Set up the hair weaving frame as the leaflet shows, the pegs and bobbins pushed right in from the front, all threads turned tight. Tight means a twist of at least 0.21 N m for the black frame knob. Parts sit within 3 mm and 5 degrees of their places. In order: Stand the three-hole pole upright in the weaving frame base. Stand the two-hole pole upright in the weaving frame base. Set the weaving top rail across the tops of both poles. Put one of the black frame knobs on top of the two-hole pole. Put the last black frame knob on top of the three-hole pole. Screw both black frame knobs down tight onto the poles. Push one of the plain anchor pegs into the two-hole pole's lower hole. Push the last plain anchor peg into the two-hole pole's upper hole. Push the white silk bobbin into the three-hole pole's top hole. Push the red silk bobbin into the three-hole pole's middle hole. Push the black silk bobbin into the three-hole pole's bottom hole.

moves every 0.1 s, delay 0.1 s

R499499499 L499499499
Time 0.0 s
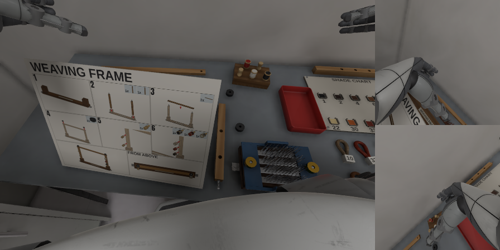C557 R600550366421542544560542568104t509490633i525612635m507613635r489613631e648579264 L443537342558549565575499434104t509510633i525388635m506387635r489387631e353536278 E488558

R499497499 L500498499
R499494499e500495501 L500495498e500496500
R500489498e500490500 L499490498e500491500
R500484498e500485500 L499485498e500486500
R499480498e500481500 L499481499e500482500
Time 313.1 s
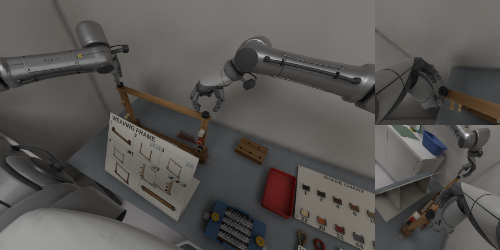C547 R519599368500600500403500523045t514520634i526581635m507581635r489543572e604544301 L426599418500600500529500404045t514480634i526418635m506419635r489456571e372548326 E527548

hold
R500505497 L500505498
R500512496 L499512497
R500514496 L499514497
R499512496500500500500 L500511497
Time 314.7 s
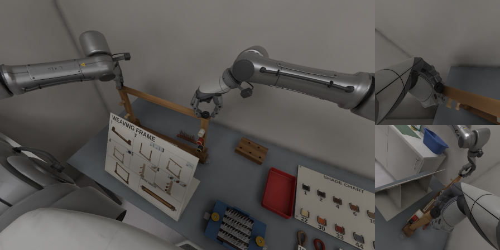C547 R518605367500600500403500523032t514526634i526574636m507575635r489543572e604547300 L426605417500600500529500404033t514475634i526426635m506424635r489456571e372551326 E527548

Rt501504500i500494500m500495500 Lt501497500i500505500m500504500
Ri500500499m500501500 Lt501497500i500506500m500504500
R501499498t501504500i500501499m500501499 Lt501497501i500501500m500504501
Rt500505499i499494499m500496499r500500499 Lt500501500m500504500
R501500498500502500500t501517495i498486497m499489497r500500497 L501499498500502501500t501490497i499508498m500504498r500500499
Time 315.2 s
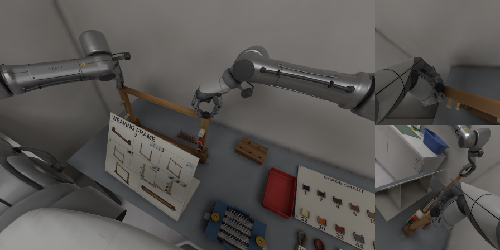C547 R519605367500600500403500523026t515530634i526572635m507572635r489543572e605547300 L426605417500600500529500404024t515471634i526431636m506430635r489456571e372551326 E527548

R501500499500514500500t503527490i497481495m499484494 L500500498500514500500t502479493i498514496m500509495r500500497
R502500499500526499500t503530488i497481493m499484493r500500497 L500500497500526500500t503469489i497518494m500513494
R501500497500531500500t503531488r500500497 L500499496500531500500t502473490i497516494m500512495r500500497
R501500497501533500500t503530489i497482494r500500497 L500499497500533500500t503471489i497518493m500513494r500500497e497475492
R502499499501533500500t503530489m500484494r500500497 L500499498500533499500t502472489i497519493r500500497
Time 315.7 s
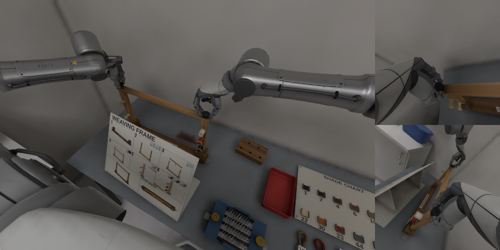C547 R518605367500600499415501552020t516532634i526568635m506569635r489544567e608543299 L426605417499600500498500400021t516468633i526431636m506431635r489456568e369544322 E527548

R503500499501531500500t503530488i496485495m500483493r500501497 L500499498500531499500t502472490i497520493r500499497
R503499499501520500500t503530488i497488496r500501497 L502499497500520499500t502474490i496523492m500512495r500499497
R504499500501508500500t503530488m499481492r500501497 L503499496500508500500t502474490m500510496r500499497
Rt502530488 Lt502474490r500499497
Rt502530488r500501498 Lt502474490
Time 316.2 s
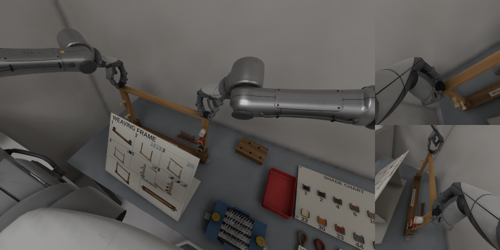C547 R519606366500600500442500582019t516532634i526564635m508571636r489545562e609545298 L426605417500600500459500409020t516467633i525428636m506433634r489455563e370536320 E527548

Rt502523492i498492497m498485494r500501499 Lt501480493i499518494m500508497
R504500499500499500500t500508498i499497499m499495498r500500501 L503499495500498500500t500493498i500506499m500503499r500500501
R504500499500496500500t500499500i500501500m500499500 L503499495500496500500t500501500i499500500m501500500
R504499499500494500500m501500500 L503499496500495500500i499499500m501499500
R503500500500494500500t500499500i499500500 L502499496500494500500t500501500
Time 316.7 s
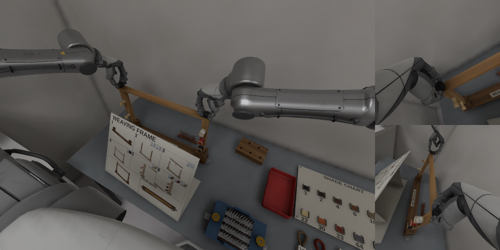C547 R519606366500600500440500580020t516532634i527565635m508572636r489545562e610545298 L426605417500600500461500408021t516467633i525427637m505432634r489455562e370536320 E527548

R503500500500494500500t500499500i499500500m500500499 L502499496499494500500t500501500i500500499m500500499
R503500499500495499500t500497500i499502500m499502500 L502499497499495500500t500503500i500498499m500498499
R503500499500497499500t499494500i500509500m499506500r500499503 L502499497500497500500t499507500i500494499m500494499r500501503
R502499499500497500500t499491500i499514499m498509499r500499505 L502499497500498500500t498510500i500491499m501489500r500501505
Ri499516499r500499506 L501499497500498500500t499508501i501494500m502488501r500501506
